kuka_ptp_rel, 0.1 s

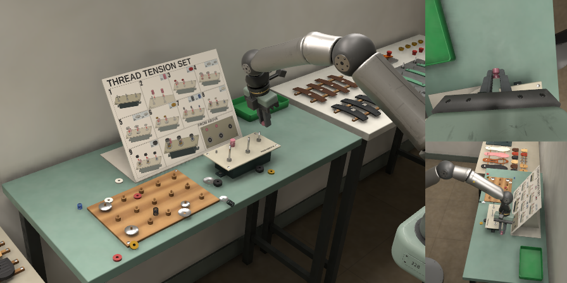R joints 80 52 -15 66 -6 64 -81, -8 -649 925, -30 3 -95, 11 99 0, 15. Torso joints 517. Base. Camera 1103 297 1685, -59 -63 -50, -75 66 4

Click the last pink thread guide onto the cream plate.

PTP_REL {A1 2.06, A2 -1.12, A3 3.30, A4 0.61, A5 3.24, A6 -0.07, A7 -3.24}
GRIP(7.0)
